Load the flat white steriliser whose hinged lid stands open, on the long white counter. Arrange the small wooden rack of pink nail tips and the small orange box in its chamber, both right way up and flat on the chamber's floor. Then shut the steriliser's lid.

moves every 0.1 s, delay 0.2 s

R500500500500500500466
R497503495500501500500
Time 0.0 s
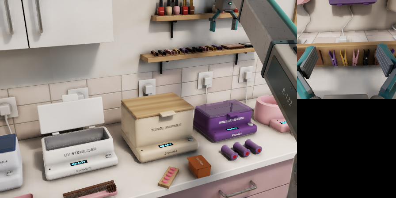C521 R578541556500600500407500462096e578492533

R493507488500502500500
R487513476500504500500
R481520464500506500500
R477525454500508500500
R474528448500510500500
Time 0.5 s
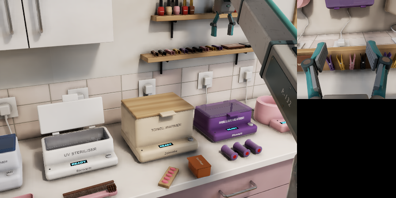C521 R574545549500600500406500466062e574496526

R472530445500510500500
R471530444500510500500
R471530444500510500500
R471530445500510500500
R471530445500510500500
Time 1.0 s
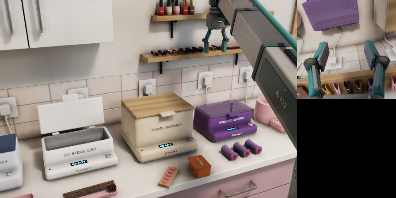C521 R562557526500600500402500480062e564509502

R471530445499510501500
R472530444499510501500
R472530444499510500500
R471530444500510500500
R471530445500510500500
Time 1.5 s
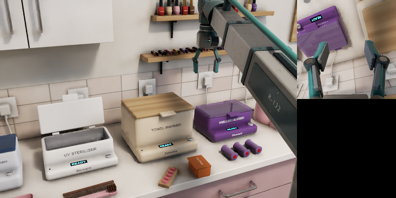C521 R549571501500600500400500496062e553521478

R471531445500510501500
R472531445500510501500
R472531446500510500500
R472532447500510500500
R473534449499510500500
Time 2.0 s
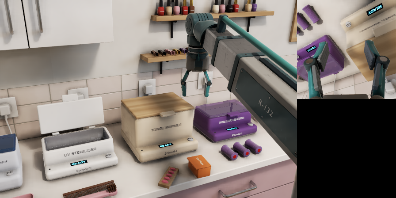C521 R537584477500600501401500511062e544534454

R473536452499510501500
R474539454499510501500
R474541457500509501500
R475543460500509500500
R476544463500509500500
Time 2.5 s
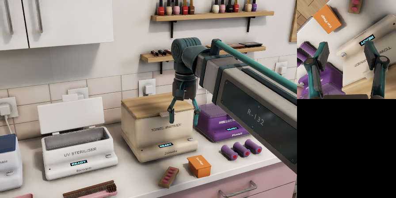C521 R525601456500600500403500526062e535548434

R477545466500509500500
R478544469500509501500
R482539475500507501500
R486530481500506501500
R491519488
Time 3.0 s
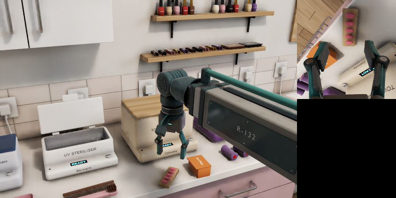C521 R515620441501600500408500539062e528563420

R496509494
hold
R500501500
hold
R500500500500500500492
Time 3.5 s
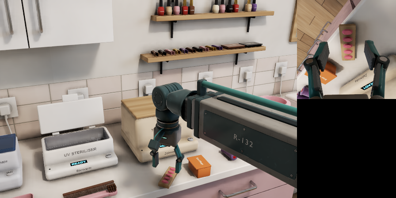C521 R513625438500600500409500542062e527567417

R501502504
R504505510
R506510516
R507515520
R506520517
R504524510
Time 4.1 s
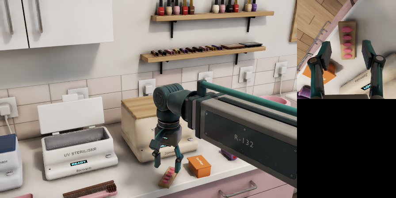C521 R514628442500600500409500542054e528570422

R502524504
R500521501
R500515500
R500508500
hold
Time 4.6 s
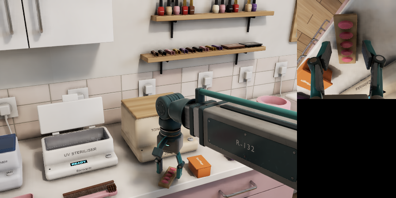C521 R515637446500600500409500542054e528577424

R500500500500500500472
hold
hold
hold
hold
hold
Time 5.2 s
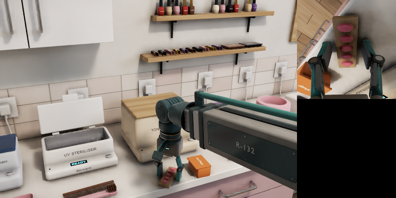C521 R515639446500600500409500542043e528578424

hold
hold
R500491500
R499480500
R499465500
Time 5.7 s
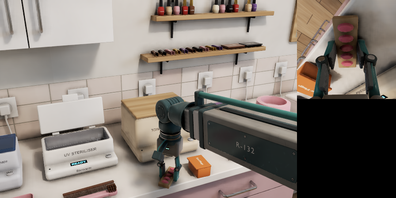C521 R515638446500600500409500542035e528577424

R496456501499501500500
R485452503499504500500
R471455505500508500500
R454466507500513500500
R443477510500516500500
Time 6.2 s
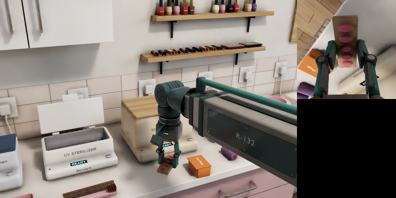C521 R512622446500600500410500544035e524563425

R436486514499518500500
R435490519500518500500
R437493523500518500500
R440496527500518501500
R444499531500518501500
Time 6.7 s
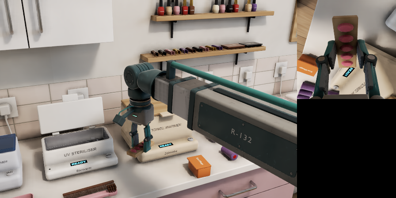C521 R487613452501600500424501565035e500557434

R447500534500518501500
R449501536500517500500
R451502537500517500500
R453504538500516500500
R457504537500515501500
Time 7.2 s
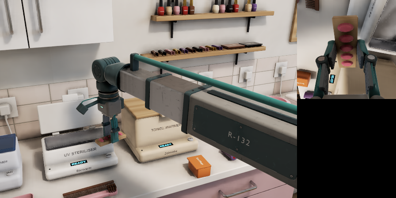C521 R463613466500600499444501583035e478557450

R465503530500512501500
R474502522501509500500
R485501512501505500500
hold
hold
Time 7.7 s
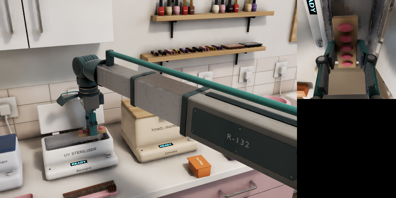C521 R447614479500600499461501592035e463558462

R500500500
hold
R500501500
R500506500
R500512499
R500519499
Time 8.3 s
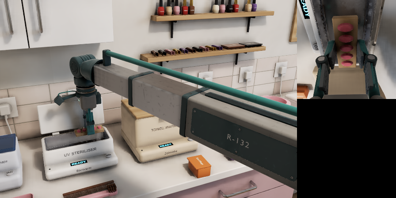C521 R446615480500600500462500592035e463558462

R500524499
R500526500
R500526500
R500522500
R500516500500500500515
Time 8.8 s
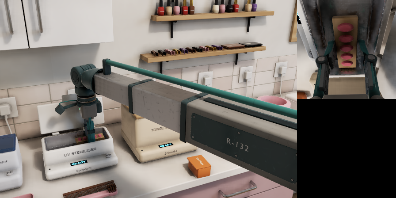C521 R446625480500600500462500592035e463567462

R500510500500500500509
hold
hold
hold
hold
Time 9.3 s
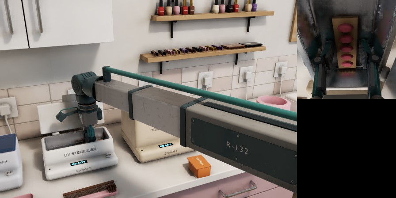C521 R446629480500600500462500592044e463571462

R500490500
R500480500
R501466499
R504458497
R516462486
R531473473500501500500
R543486461
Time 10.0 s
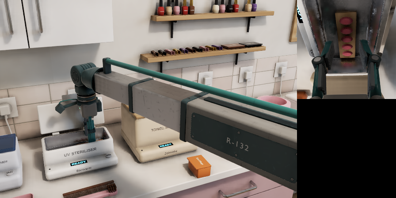C521 R447617479500600500462500592044e465559460

R549494457500501500500
R551498457500501500500
R553500459500501500540
R556501464500502500540
R558503470500502500540
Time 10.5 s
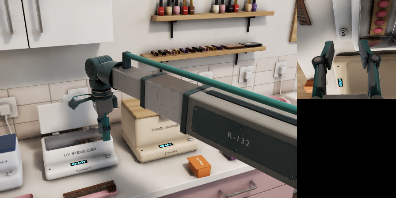C521 R466612463500600500463500593044e485556442

R559505478500501500540
R560507484500501499533
R560508490
R560509495499501499500
R560510500499501500500
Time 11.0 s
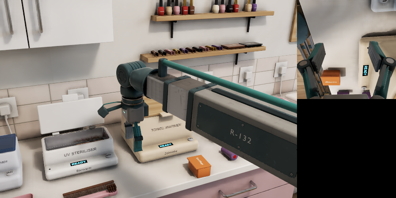C521 R492614452500600500465499594084e510558431

R559511504500501500500
R559512505
R558512506500501499500
R557511506500501499500
R554510506
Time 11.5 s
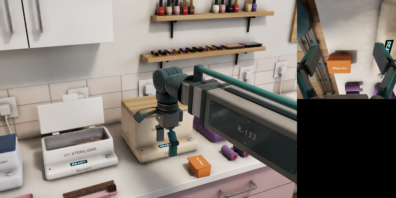C521 R518618452499600500466500594089e532562430

R544508504500501499500
R533506503
R518504502
R508502501
hold
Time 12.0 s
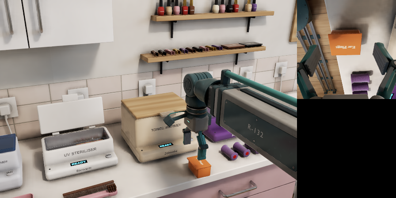C521 R538622454500600500467500595089e547565431

hold
hold
R504508501501501500494
R507516502
R508524502
R505528502500501500500
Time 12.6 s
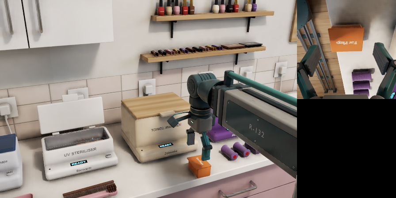C521 R540624455500600500468500595088e548567431

R502527501
R501523500
R501515500
hold
hold
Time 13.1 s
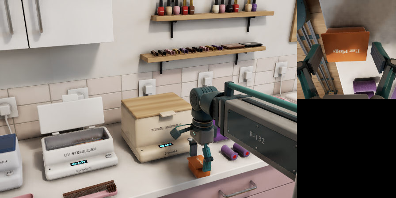C521 R541635455500600500469500595083e549575431

R500500500500500500477
hold
hold
hold
hold
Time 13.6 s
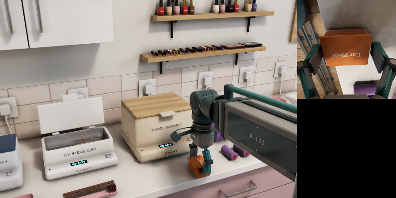C521 R542636455500600500469500595073e549576431

hold
hold
hold
R500491500
R500481500
R499466500
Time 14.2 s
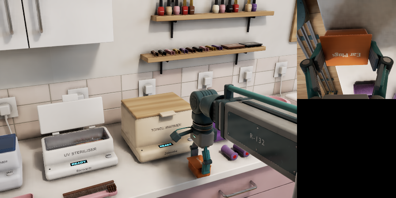C521 R542636455500600500469500595069e549575431

R497457500500499500500
R486454501500494500500
R473458501500489500500
R459470502500484500500
R450482502500480500500
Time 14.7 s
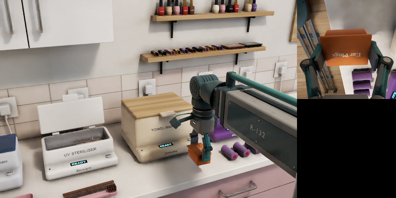C521 R539620455500600501465499594069e546562431

R445491503500478500500
R443494503500478501500
R444495502499478501500
R444495502499478501500
R444495502500477500500
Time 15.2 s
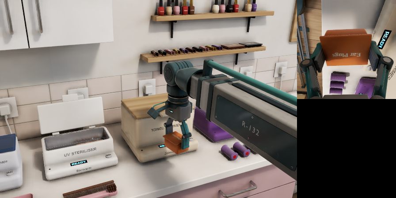C521 R517613456500600501439500579069e526557434

R444495502500477500500
R444496502500478500500
R444496503500478501500
R444496504500478501500
R444496504500478501500
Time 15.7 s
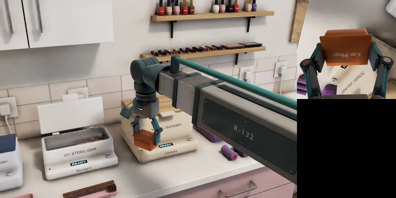C521 R492611457501600500416500554069e505556437

R445497505500478500500
R445498507500478500500
R445498508500478500500
R445499509500477501500
R446500510500477501500
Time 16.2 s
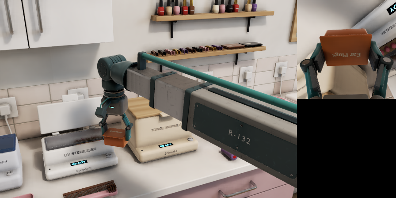C521 R468610459500600500403500523069e482554441

R446501512500478500500
R446501513500478500500
R447502515500478500500
R448503516500478500500
R451503516500479500500
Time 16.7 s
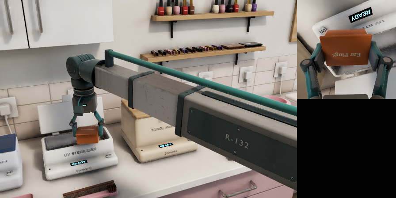C521 R444610464500600500401500488069e460554448

R459503513500483500500
R470502510500488501500
R483501506500493501500
hold
hold
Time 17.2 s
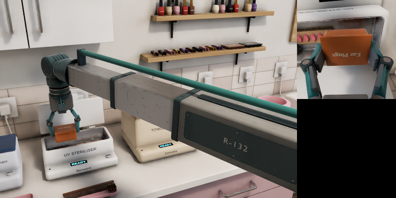C521 R426611470500600500407500463069e444555454

hold
R500505500
R499512501
R499520501
R500524501
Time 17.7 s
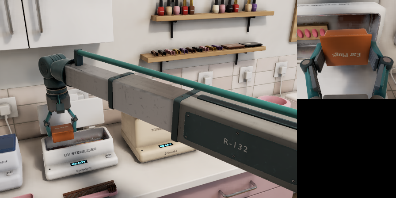C521 R425613471500600500408500461069e444557454

R501526500
R500526500
R500522500
R500517500499500499514
R500509500500500500509
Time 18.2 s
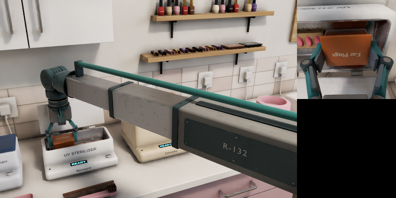C521 R424624471500600500408500461069e444566455

R500504500500500500500
hold
hold
hold
R500490500
R500479500500500500460
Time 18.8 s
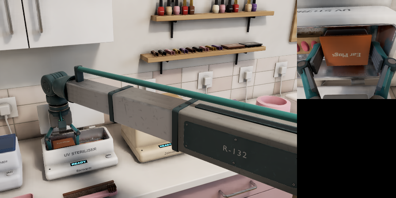C521 R424626471500600500408500461078e444569455

R501464501502500501460
R503454501505500502460
R506450503510500504500
R509451506516500506500
R511452507520500508500
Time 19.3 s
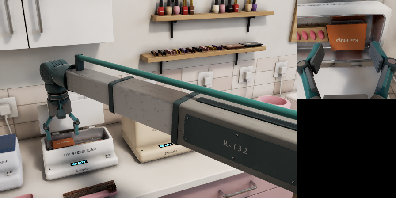C521 R425611471498600505408500461078e446555452

R511453508521500509460
R511453508522500509460
R510454510522500509468
R507456517521500509500
R503460526520500508500
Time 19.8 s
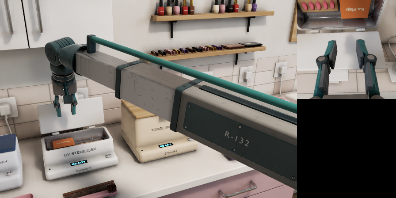C521 R430590475485592535408500461020e458541439

R497472538517500507500
R491484545512500505500
R490493542508500503500
R491498533
R495500518503500501500
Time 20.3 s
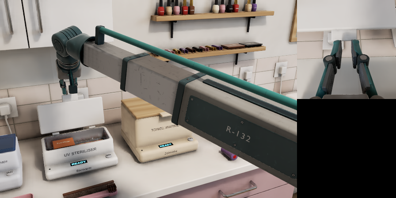C521 R429579490477580555408500461016e460537443

hold
hold
R500500500
hold
hold
R498503503
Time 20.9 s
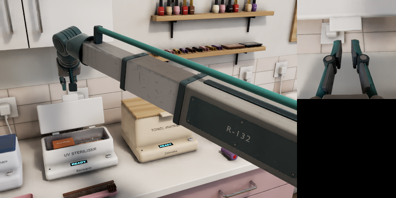C521 R427579495476579557408500461016e459538446

R497507506500501500500
R497513508
R497515507
R500514501
R503510494
R507505485
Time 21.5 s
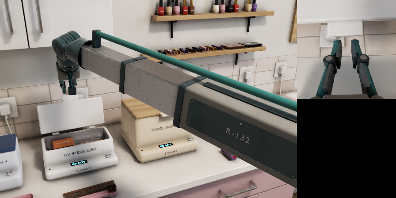C521 R426584497477579557407500462017e458542448

R509501477
R512503470
R514506465
R515510461
R516513459
